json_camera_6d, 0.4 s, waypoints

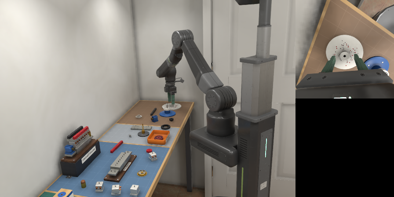R 172 21 1991, 7 95 30, 28 27 -92, 60. Camera 688, -7 -95 -31
{"arm": {"position": [0.172, 0.021, 1.991], "rotation": [0.957, -0.153, 0.246, 0.280, 0.272, -0.921], "gripper": 0.060}}

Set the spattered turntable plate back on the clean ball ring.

{"arm": {"position": [0.174, 0.041, 1.998], "rotation": [0.957, -0.153, 0.247, 0.281, 0.272, -0.920], "gripper": 0.060}}
